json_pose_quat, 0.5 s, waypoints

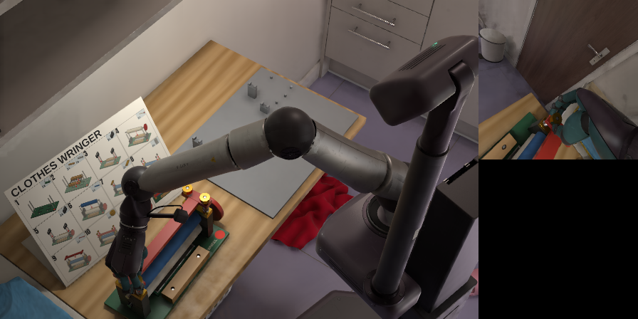R 313 549 173, 0 0 -100, -57 83 0, 12, tips 10 34 123, 29 58 124, 11 65 125, -11 43 56, -22 42 51. Base. Camera -411 837 1534, 49 -39 -78, -62 -78 0
{"arm": {"position": [0.313, 0.549, 0.173], "rotation": [0.001, 0.296, -0.955, 0.001], "gripper": 0.012, "thumb": [0.010, 0.034, 0.123], "index": [0.029, 0.058, 0.124], "middle": [0.011, 0.065, 0.125], "ring": [-0.011, 0.043, 0.056], "little": [-0.022, 0.042, 0.051]}, "base": [0.000, 0.000, 0.000]}

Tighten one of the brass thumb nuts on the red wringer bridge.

{"arm": {"position": [0.312, 0.549, 0.174], "rotation": [0.002, 0.259, -0.966, 0.002], "gripper": 0.000, "thumb": [0.022, 0.054, 0.116], "index": [0.022, 0.047, 0.120], "middle": [0.007, 0.052, 0.120], "ring": [-0.010, 0.043, 0.056]}}
